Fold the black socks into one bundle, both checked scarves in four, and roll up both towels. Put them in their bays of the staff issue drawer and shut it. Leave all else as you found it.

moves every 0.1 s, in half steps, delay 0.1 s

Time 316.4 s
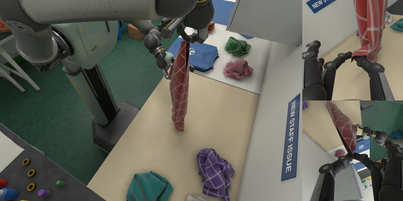C553 R525566354503591541424476560000t500493643i523578645m500507645r477577645e441531332 L529641388556536426419541459000t500509646i523422645m500493648r477423645e495658512

R505502493520522517500 L539482518513512491500e572428516
R503504494518522517500 L537482519513512491500e557438513
R500504496518522518500 L533478519513512491500e543444513
R498504496519522515500 L531478520513512491500e532452513
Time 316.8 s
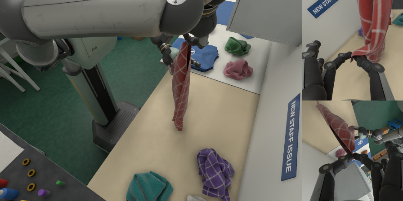C553 R526567354500585552437459566000t500493642i523578645m500507645r477577645e442536326 L536637390553538424419550469000t500509646i523422645m500493648r477423645e509644516

R499504498519522515500 L528476519513514491500
R498508496518522518500 L525478518511514492500
R499508498518522518500 L527478517511512492500
R498508496520522517500 L526478520513512491500
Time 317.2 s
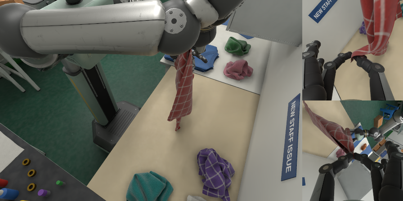C553 R526568353500577564455443569000t500493643i523578645m500506645r477577645e441540320 L542633394548542423420557482000t500509646i523422645m500493647r477423645e514634519

R498508496520522517500 L524476519513512491500
R496510497518522518500 L519476519511512492500
R496510497518522518500 L519478519511512490500
R496510497520522517500 L517478520511512490500
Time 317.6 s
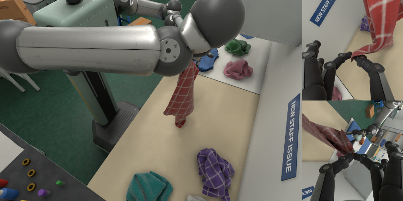C553 R527570353502567574475429565000t500494642i523578645m500506645r477577645e438544315 L548628398544546422423564494000t500509646i523422645m500493647r477423645e517627522

R496510497519522515500 L517478520511512492500
R496510497517522516500 L516476521513514491500
R495512498518522518500 L513476520513514491500
R496512500517524516500 L511476521511512490500e506468511
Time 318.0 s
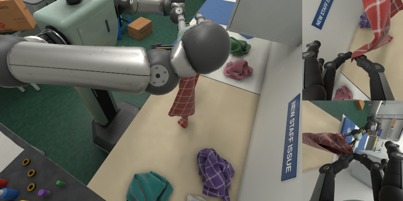C553 R527572353508557582495418557000t500494642i523578645m500506645r477577645e433547310 L552624403539549423428569508000t500509646i523422645m500493647r477423645e518621525

R496510500508528511500 L509478522511512490500e504468512
R492508502499530507500 L508478523511512492500e505474509
R488510504496530505500 L506478524510510493500
R488514502496532505500e446464506 L506476524511510492500
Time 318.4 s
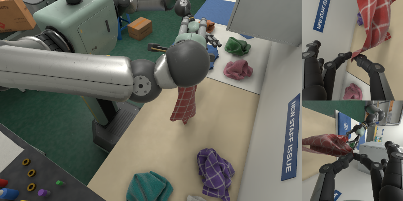C553 R527575353520552583514415550000t500494642i523578645m500506645r477577645e425544307 L555620407536553423435573520000t500509646i523422645m500493647r477423645e519614527

R488514502493532504500e446472501 L505478522511512492500
R487516500493532504500e451478501 L504478520510512493500
R485518501494532505500e454484502 L503478523510510493500e500474509
R483518502494532505500e457488500 L502478526511510492500e499464514
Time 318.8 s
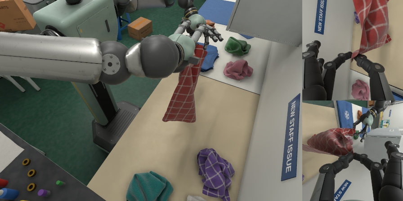C553 R525579353538556574528417548000t500494642i523578645m500506645r477577645e412537308 L556615412533557425441575531000t500509646i523422645m500493647r477423645e519610529

R481518503494530505500t500518491e458494497 L500478525511512492500e499468512
R479520502494532505500e461498495 L497476524511512490500e497470511
R479522502494532505500e465502494 L495476525511512492500e495468512
R477520503494532505500t500518490e469506493 L495478525510510493500e493466513
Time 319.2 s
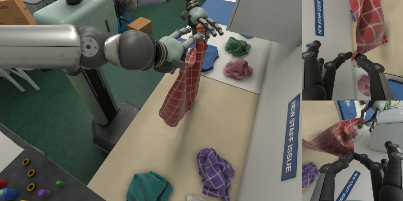C553 R522583353551560561543420543000t500494642i523578645m500506645r477577645e402536307 L557611418531561427450576542000t500509646i523422645m500493647r477423645e518602532

R478522505494532505500m500470480e474508493 L493478526510510493500e493470513
R476522506493532504500e478508493 L492476527511512492500e492470511
R475524504493530504500e486508494 L492476527511512492500e492472511
R475524504496530505500e491506496 L490478528511512492500e492474511
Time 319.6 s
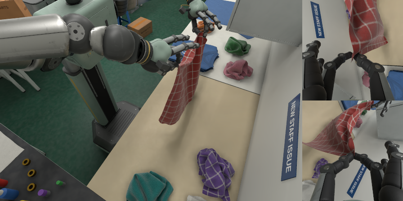C553 R518589354562565544555424534000t500494642i523578645m500506645r477577645e395538306 L556606423528565429458575552000t500509646i523422645m500493647r477423645e516595535

R475526504496532505500e498504496 L488478529511510492500e491476509
R473526505494534505500e504500500 L487476527510510493500e491476509
R473526505494532505500e513498502 L485478528510512493500e491478509
R476526506496528505500e516494505 L485478528510512493500e490480507
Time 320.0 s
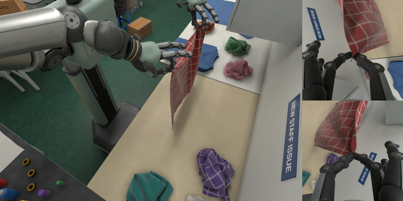C553 R513595354568569525565427522000t500494642i523578645m500506645r477577645e394539305 L554601429527569432468573561000t500509646i523422645m500493647r477423645e514589538

R484516504496518502500e514494504 L489486517506506495500
R494504501498506501500
hold
hold
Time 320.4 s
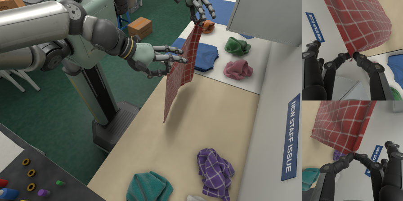C553 R510599355569571514569429515000t500494642i523578645m500506645r477577645e396538305 L552599434526570434474571565000t500509646i523422645m500493647r477423645e512586539

hold
hold
R496496502 L496496500
hold
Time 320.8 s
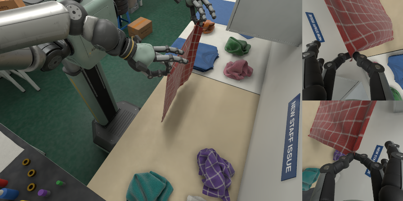C553 R510599355569571514569429515000t500494642i523578645m500506645r477577645e396538305 L552599433526571434473571565000t500509646i523422645m500493647r477423645e513586539

hold
hold
hold
hold
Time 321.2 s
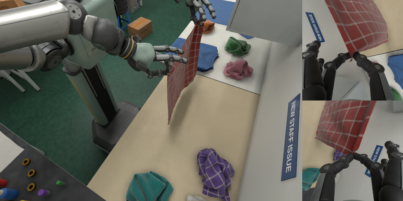C553 R510599355569571514569429515000t500494642i523578645m500506645r477577645e396538305 L552599433526571434473571565000t500509646i523422645m500493647r477423645e513586539

hold
hold
hold
hold
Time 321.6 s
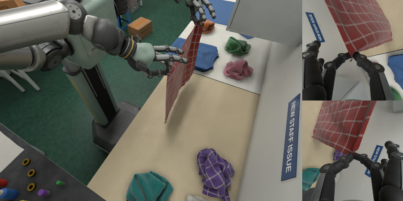C553 R510599355569571514569429515000t500494642i523578645m500506645r477577645e396538305 L552599433526571434473571565000t500509646i523422645m500493647r477423645e513586539

hold
hold
hold
hold
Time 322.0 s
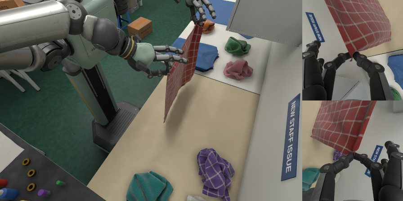C553 R510599355569571514569429515000t500494642i523578645m500506645r477577645e396538305 L552599433526571434473571565000t500509646i523422645m500493647r477423645e513586539

hold
hold
hold
hold
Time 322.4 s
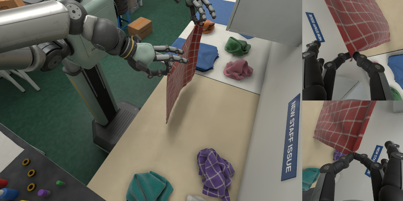C553 R510599355569571514569429515000t500494642i523578645m500506645r477577645e396538305 L552599433526571434473571565000t500509646i523422645m500493647r477423645e513586539

hold
hold
hold
hold
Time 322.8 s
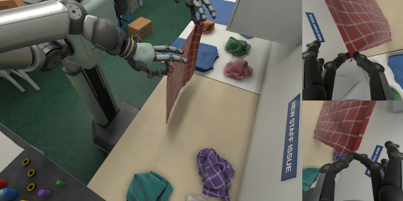C553 R510599355569571514569429515000t500494642i523578645m500506645r477577645e396538305 L552599433526571434473571565000t500509646i523422645m500493647r477423645e513586539

hold
hold
hold
hold
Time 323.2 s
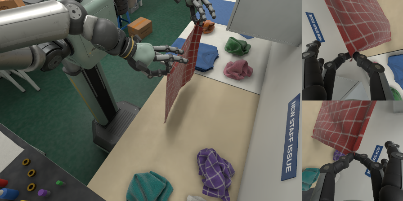C553 R510599355569571514569429515000t500494642i523578645m500506645r477577645e396538305 L552599433526571434473571565000t500509646i523422645m500493647r477423645e513586539

hold
R496498500500506504500 L496498500504492503500
R496496500499510507500e517492507 L494496501506484503500e512484485
R496496502500510509500 L494496501507482505500e512476485
R496498500500510509500e522494507 L496496500507482505500e509470486
